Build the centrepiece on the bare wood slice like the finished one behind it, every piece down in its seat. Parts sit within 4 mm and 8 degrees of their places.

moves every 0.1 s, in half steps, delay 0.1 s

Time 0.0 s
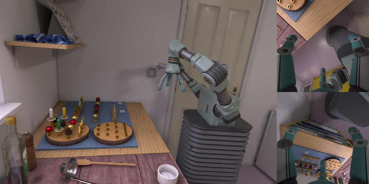C516 R571566584500600500502500400142t500418647i571541647m429541647e589537644 L556560505500600500498500600142t500582647i571459647m429459647e599528456

R503498499 L503498499
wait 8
R502496501t500501500i499500500m501500500
R504486502t500509500i492496500m508496500
R504476502t500512500i490494500m510494500
R504476500t500511500i491494500m509494500e516480494
Rt500508499i491495499m509495499
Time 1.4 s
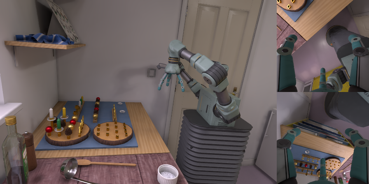C516 R571564584500600500502500400127t500428647i562536647m438536647e590536644 L555560505500600500498500600142t500582647i571459647m429459647e599528456

Rt500506500i491495500m509495500
Rt500505500i491495500m509495500
Rt500506500i490494500m510494500
Rt500507500i490494500m510494500
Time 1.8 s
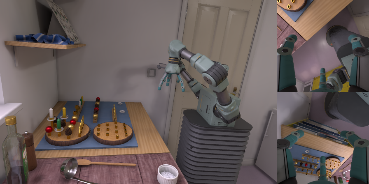C516 R571563584500600500502500400105t500437647i551530647m449530647e592534644 L556560504500600500498500600142t500582647i571459647m429459647e599528456

Rt500508500i490494500m510494500
Rt500508500i490494500m510494500
Rt500508500i490494500m510494500
R504496500t500508500i490494500m510494500
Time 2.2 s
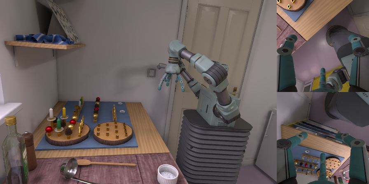C516 R571563584500600500502500400080t500446647i539523647m461523647e592534644 L556560505500600500498500600142t500582647i571459647m429459647e599528456

Rt500509500i489494500m511494500
Rt500512500i489494500m511494500
Rt500512500i489494500m511494500
Rt500512500i489493500m511493500
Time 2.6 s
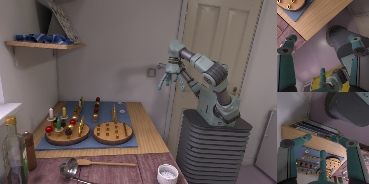C516 R571563584500600500502500400052t500459647i527515647m473515647e592534644 L556560505500600500498500600142t500582647i571459647m429459647e599528456

Rt500512500i493496500m507496500
Rt500513500i495497500m505497500
Rt500513500i496498500m504498500
R503496499t500503499i494497498m506497498 L504494502
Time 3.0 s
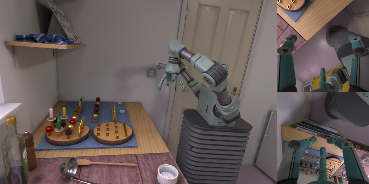C516 R572563584500600500502500400028t500475647i518510647m482510647e592534644 L556560505500600500498500600142t500582647i571459647m429459647e599528456

R503484499t500508496i486492493m514492493e498486499 L504484502e497486503
R502466501t500503499i497498499m503498499e498468499 L504466502e497470503
R502446501t500509497i493496496m507496496e501450498 L502446501e498452504
R504432502t500512495i489494493m511494493e504438495 L503432499e500440509
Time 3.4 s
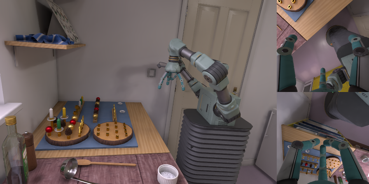C516 R571560584500600500502500400010t500482645i509505644m491505644e592532643 L556557505500600500498500600142t500582647i571459647m429459647e599526456

R504434500t500497501i505503502m495503502e502440496 L503434499e499440506
R503438499t500494504i509506505m491506505e499442497 L503438499e498442505
R503442499e496444498 L502442501e495444502
R502440501e496444498 L502440501e495444502
